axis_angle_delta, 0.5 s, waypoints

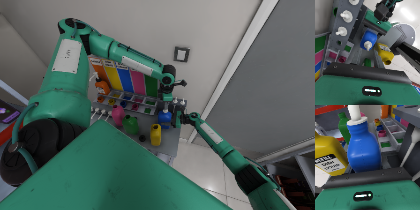R 496 239 86, -34 89 -30, 93 36 -1, 62. L 499 235 243, 1 0 -100, -79 -61 -1, 36. Base. Camera 121 44 739, 54 35 -76, 55 -84 0

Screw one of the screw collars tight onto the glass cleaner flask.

right position: 0.0 0.0 0.0; rotation: -0.10 -0.98 -0.19 0.1; gripper: 5.7
left position: 5.4 -1.7 1.2; rotation: 0.04 -0.06 1.00 11.7; gripper: 5.4
base: 0.0 0.0 0.0
